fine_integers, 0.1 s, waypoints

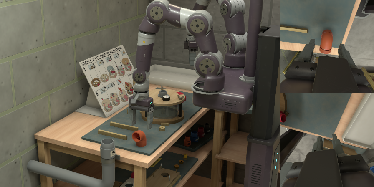R 362 -408 217, 0 -1 -100, 48 -88 1, 30. L 329 246 108, 0 -1 -100, -100 5 0, 70. Base. Camera -494 1801 876, 44 -83 -34, -88 -47 0
36199,-40784,21698,30360,7777,-58,3006,32938,24624,10778,21598,-22708,28,7048,0,0,0

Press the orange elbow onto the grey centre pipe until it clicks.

36173,-40824,21694,30365,7778,-62,3006,32982,24666,7005,21671,-22684,47,7048,69,-3,6
